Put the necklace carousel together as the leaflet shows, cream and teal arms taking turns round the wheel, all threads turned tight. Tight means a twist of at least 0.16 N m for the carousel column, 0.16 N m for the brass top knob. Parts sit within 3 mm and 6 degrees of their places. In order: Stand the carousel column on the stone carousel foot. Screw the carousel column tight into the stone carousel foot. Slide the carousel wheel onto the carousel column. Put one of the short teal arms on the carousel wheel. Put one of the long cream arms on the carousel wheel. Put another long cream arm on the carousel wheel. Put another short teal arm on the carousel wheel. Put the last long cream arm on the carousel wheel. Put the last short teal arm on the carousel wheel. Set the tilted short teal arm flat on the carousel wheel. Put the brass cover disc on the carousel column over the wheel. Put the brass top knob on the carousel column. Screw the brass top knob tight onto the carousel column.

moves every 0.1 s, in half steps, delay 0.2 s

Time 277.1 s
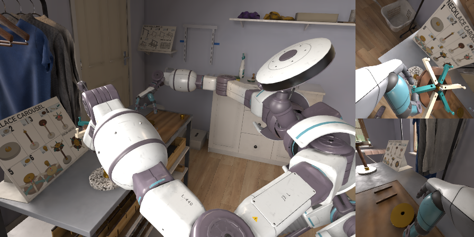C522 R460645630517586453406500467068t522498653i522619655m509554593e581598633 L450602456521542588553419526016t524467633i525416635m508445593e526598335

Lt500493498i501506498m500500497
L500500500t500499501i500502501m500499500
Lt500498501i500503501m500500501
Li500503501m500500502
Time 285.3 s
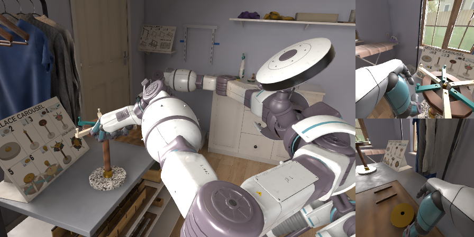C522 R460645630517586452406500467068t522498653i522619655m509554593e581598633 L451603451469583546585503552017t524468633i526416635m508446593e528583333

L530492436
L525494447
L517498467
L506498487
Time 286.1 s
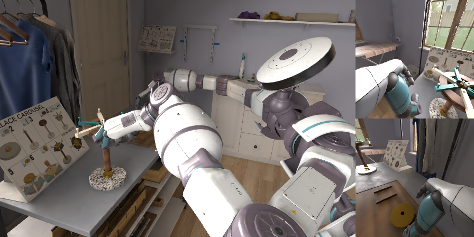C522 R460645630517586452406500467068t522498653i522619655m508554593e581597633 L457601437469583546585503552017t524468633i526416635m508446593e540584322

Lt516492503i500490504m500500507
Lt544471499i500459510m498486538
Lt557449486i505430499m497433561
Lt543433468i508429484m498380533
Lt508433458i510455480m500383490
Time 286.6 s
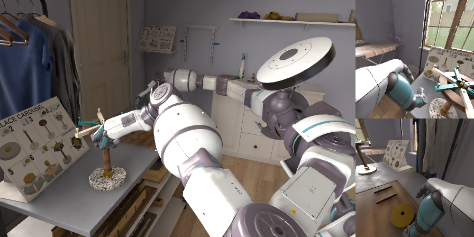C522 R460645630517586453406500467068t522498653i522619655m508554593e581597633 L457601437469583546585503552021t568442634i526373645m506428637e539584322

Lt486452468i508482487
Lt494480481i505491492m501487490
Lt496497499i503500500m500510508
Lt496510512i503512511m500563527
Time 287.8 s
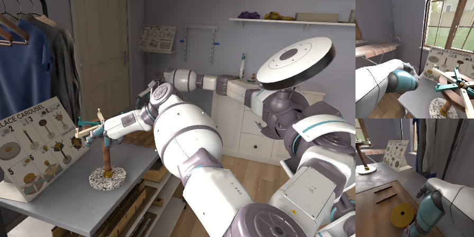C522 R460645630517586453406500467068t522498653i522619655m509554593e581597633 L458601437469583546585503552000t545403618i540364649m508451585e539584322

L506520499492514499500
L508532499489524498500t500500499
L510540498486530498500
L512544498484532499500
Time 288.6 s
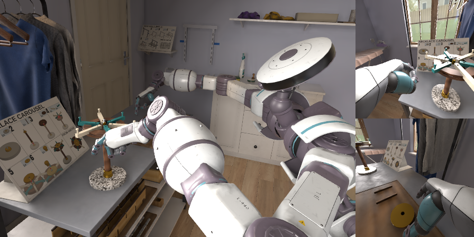C522 R460645630517586453406500467068t522498653i522619655m508554593e581598633 L462614437484591539597508521000t545404617i540364650m508450580e545588318

L514548502482534503500e514516487
L514548502483534505500e514510489
L516550501483534505500
L516548499485534507500
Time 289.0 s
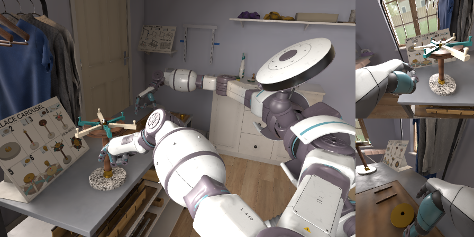C522 R460645630517586453406500467068t522498653i522619655m509554593e581598633 L465624437490595529599512496000t545404617i540364650m508450580e547591316

L516552499485534509500
L516550501486534511500
L516550501486534511500
L513552504488534510500
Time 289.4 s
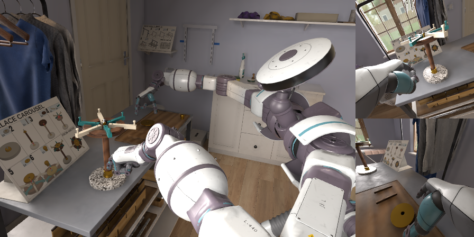C522 R460645630517586453406500467068t522498653i522619655m509554593e581598633 L468634437490597521594516471000t545404617i540364650m508450580e550594313

L507552507488534510500e506512497
L496554515488530512500e493510505
L484550525490526512500
L467542534493520507500
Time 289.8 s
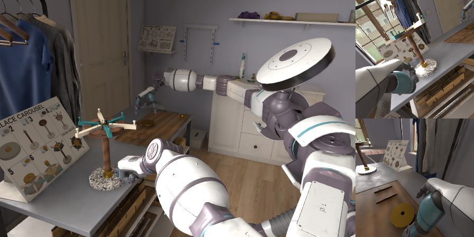C522 R460645630517586453406500467068t522498653i522619655m508554593e581598633 L470645438486598514583519448000t545404617i540364650m508450580e551597313

L454530540497512505500
L455520536
L464512528
L480504514
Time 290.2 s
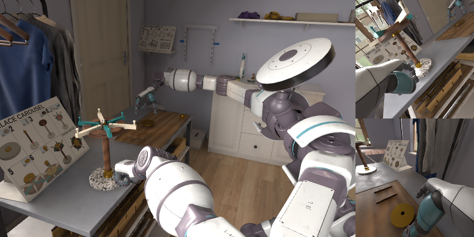C522 R460645630517586453406500467068t522498653i522619655m508554593e581598633 L462652445484598513577520440000t545404617i540364650m508450580e543600319

hold
hold
hold
hold
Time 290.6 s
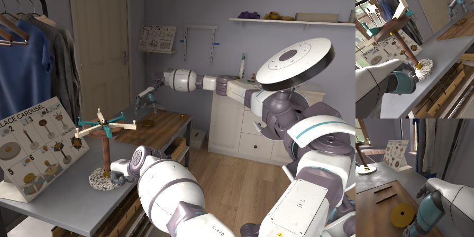C522 R460645630517586453406500467068t522498653i522619655m509554593e581598633 L460652447484598513577521440000t545404617i540364650m508450580e541601321

R506508485 L493510509
R511516468 L487518516
R515524455500502502500 L487524516
R514528453 L490522512e488508512
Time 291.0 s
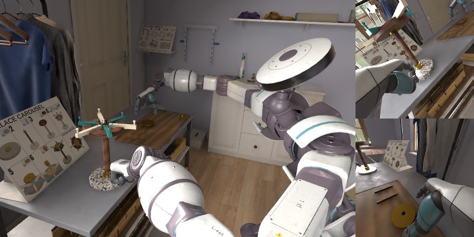C522 R461647627517586453406500467068t522498653i522619655m509554593e583598634 L458654448483598513577521440000t545404617i540364650m508450580e539602322

R514530463 L495522507e495506505
R508530478500500500500 L498520502e498506502
R503532491 L500516500
R499528496 L500506500500502500500
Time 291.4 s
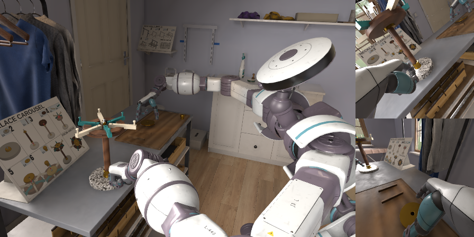C522 R463653619516587453405499468068t522498653i522619655m508554593e588598635 L457659450483598513577521440000t545404617i540364650m508450580e537603324

R500516500 L500500500
hold
hold
R500500500
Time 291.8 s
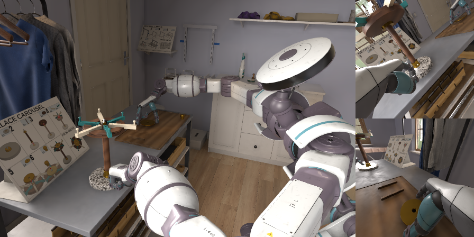C522 R463656619516587453405499467068t522498653i522619655m509554593e588599635 L457659450484598513577521439000t545404617i540364650m508450580e538604324

hold
Rt500504500i500498500
Rt500507500i500494500
Rt500510500i500491500
Rt500510500i500490500
Rt499500500i500490500
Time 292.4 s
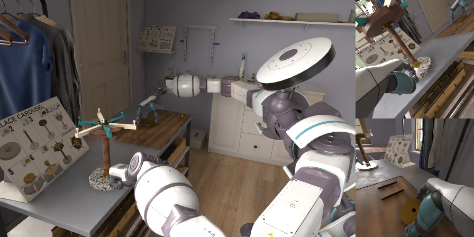C522 R463656619516587453405499467059t522504653i522612655m509554593e588599635 L457659450484598513577521439000t545404617i540364650m508450580e538604324

Rt500504500i500497500m500500499
Rt500514500i501489500m500500496
Rt501526499i502481500
Ri502479500m500500496
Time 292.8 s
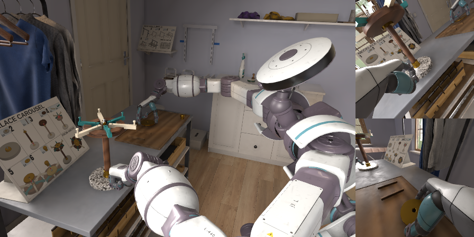C522 R463656619516587453405500467055t522506653i521608655m509554592e588599635 L457659450484598513577521439000t545404617i540364650m508450580e538604324

Rt501526498i502476499m500500496
Ri502475498m500500496
Rm500500496
Rt502525498m500500496
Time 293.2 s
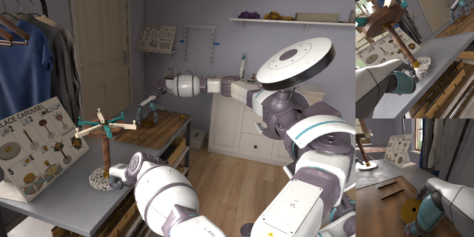C522 R463656619516587453405500467053t521508653i522609655m509554586e588599635 L457659450484598513577521439000t545404617i540364650m508450580e538604324

R500496500
R500482500m500500496
R500462498
R499448494
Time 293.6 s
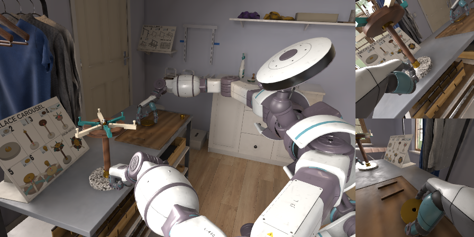C522 R463656619516587453405500467053t522508653i522609655m509554582e588599635 L457659450484598513577521439000t545404617i540364650m508450580e538604324

R498442486m500501498
R495440468
R491438449500498500500
R488430429e492484499
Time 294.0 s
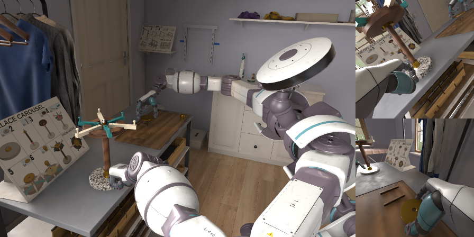C522 R463645616516587453405500468053t522508653i522609655m509555579e589597635 L457659450484598513577521439000t545404617i540364650m508450580e538604324

R486422417500498500500e489480498
R485420409500498500500e485478496
R484422407498496500500
R485422409
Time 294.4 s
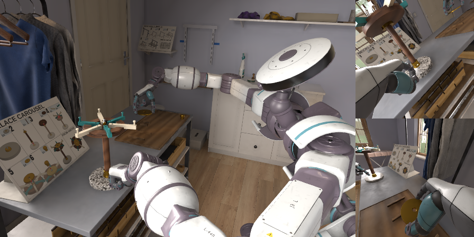C522 R460630600516587453406500466053t522508653i522609655m509555578e587594635 L457659450484598513577521439000t545404617i540364650m508450580e537604324

R485422411
R485420411500498500500
R486422407500496500500
R484422407
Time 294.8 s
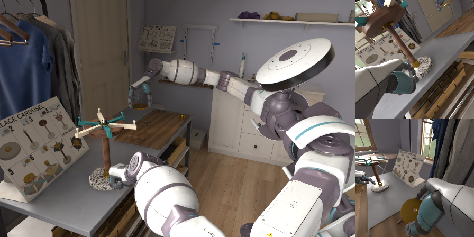C522 R456615582517587453406500465053t522508653i522609655m509555578e581591633 L457659450484598513577521439000t545404617i540364650m508450580e537604324

R484428405498498500500e457474483
R483432401498498500500e454472479
R483438397e449474476
R482446394500496502500e449472472
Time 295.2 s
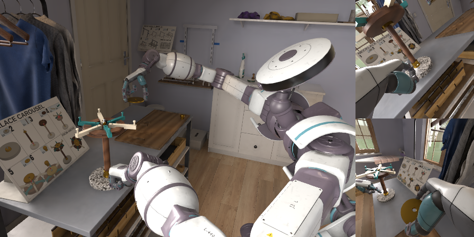C522 R453600563518587453407500463053t522508653i521609655m509555578e571586629 L457659450484598513577521439000t545404617i540364650m508450580e537604324

R482452392
R481458390
R481464388498498500500
R481474386e443476461
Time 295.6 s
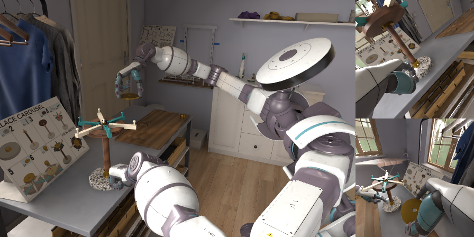C522 R449590541519587454408499461053t522508653i522609655m509555578e560581623 L457659450484598513577521439000t545404617i540364650m508450580e537604324

R480482384498498500500e440476457
R480488384500498500500e439478454
R480492382e441478451
R480500384500498502500e440480447
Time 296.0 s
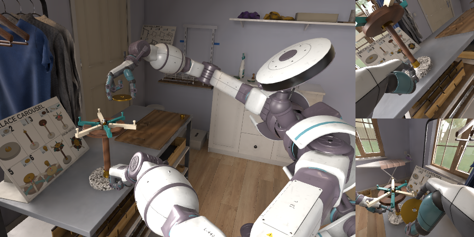C522 R445586517520587454409499460053t522508653i522609655m509555578e547576615 L457659450483598513577521439000t545404617i540364650m508450580e538603324

R480496382e442480445
R481498386498498502500e439482439
R483500391498498500500e446486442
R485504409e455488449
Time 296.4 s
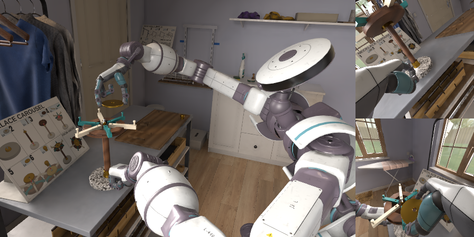C522 R440586493520587455409499458053t522508653i522609655m509555578e535572603 L457659450484598513577521439000t545404617i540364650m508450580e537604324

R488508429
R493518461500500502500
R497524484
R500518498
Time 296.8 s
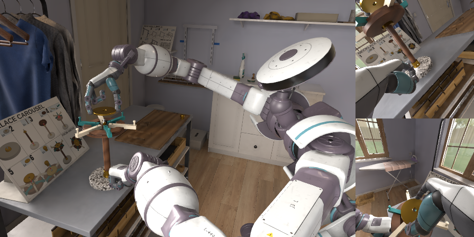C522 R438588478521587455410499457053t522508653i522609655m509555578e528571595 L457659450484598513577521439000t545404617i540364650m508450580e538604324

hold
hold
hold
hold
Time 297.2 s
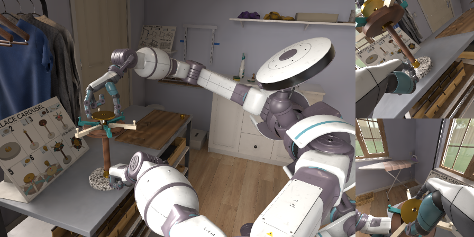C522 R438591478520587455410498457053t522508653i522609655m509555578e528572595 L457659450484598513577521439000t545404617i540364650m508450580e538604324

R500506500
R500514500
R500520500
R500518500
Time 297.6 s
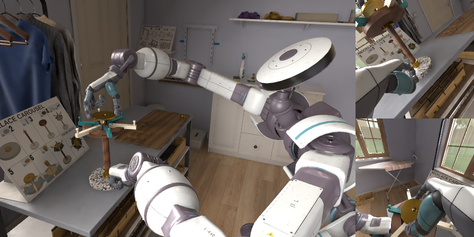C522 R438592478520587455410498457053t522508653i522609655m509555578e527573595 L457659450484598513577521439000t545404617i540364650m508450580e538604324

R502516500
R502516500
R500516502e503504504
R500514502e503502504
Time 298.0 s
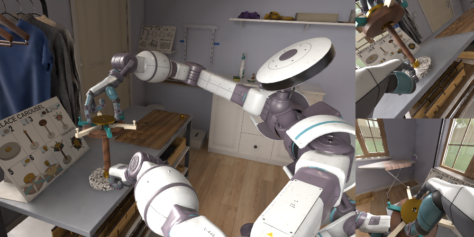C522 R438596477520587455410498457053t522508653i522609655m509555578e528575596 L457659450484598513577521439000t545404617i540364650m508450580e538604324

R500508502
hold
hold
hold
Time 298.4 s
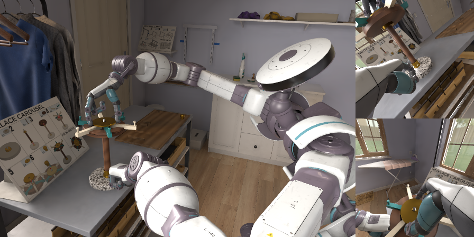C522 R438598478520587455410499457053t523508653i522609655m509555578e528575596 L457659450484598513577521439000t545404617i540364650m508450580e537604324

R500500500
hold
hold
hold
R500498500500500500500
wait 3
